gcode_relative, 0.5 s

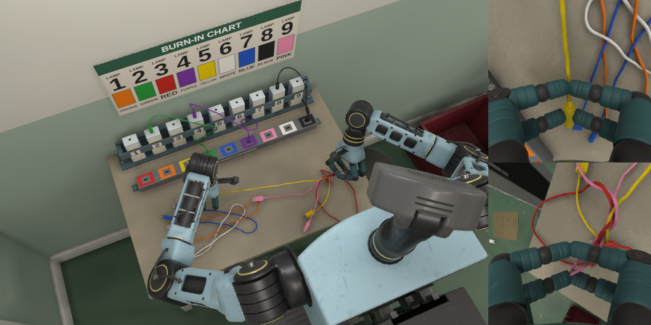R 337 -158 866, -44 27 -86, 87 38 -33, 0, tips 19 -4 109, 19 6 110, -19 7 110, -19 -5 109. L 445 238 846, 0 0 -100, -94 33 0, 0, tips 19 5 108, 19 -7 109, -19 -11 108, -19 11 108. Base. Camera -32 303 2125, 39 -14 -91, -37 -93 -1

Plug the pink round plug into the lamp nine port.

G4 P0
